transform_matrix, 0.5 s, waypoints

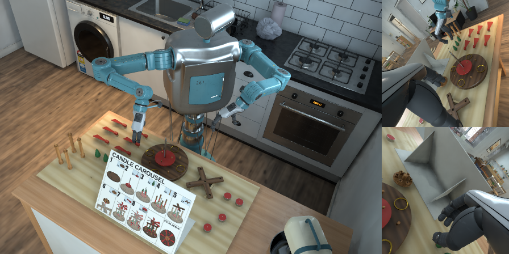R 378 -437 1092, -4 -7 -100, 88 -47 -1, 23, tips 15 28 124, 24 66 125, 6 66 125. L 478 -48 1181, 0 0 -100, -5 100 0, 96, tips 15 12 123, 21 -106 124, 4 -106 125. Base. Camera 1460 -623 2264, -66 27 -70, 31 95 8
right matrix: 0.473 0.880 -0.041 0.378 0.878 -0.475 -0.066 -0.437 -0.078 -0.005 -0.997 1.092; gripper: 0.023; thumb: 0.015 0.028 0.124; index: 0.024 0.066 0.125; middle: 0.006 0.066 0.125
left matrix: -0.999 -0.053 -0.004 0.478 -0.053 0.999 -0.001 -0.048 0.004 0.000 -1.000 1.181; gripper: 0.096; thumb: 0.015 0.012 0.123; index: 0.021 -0.106 0.124; middle: 0.004 -0.106 0.125
base: 0.000 0.000 0.000

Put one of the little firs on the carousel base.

right matrix: 0.435 0.895 -0.094 0.305 0.876 -0.445 -0.183 -0.611 -0.206 -0.003 -0.979 1.009; middle: 0.006 0.067 0.125
left matrix: -0.999 -0.053 -0.004 0.478 -0.053 0.999 0.000 -0.048 0.004 0.000 -1.000 1.181
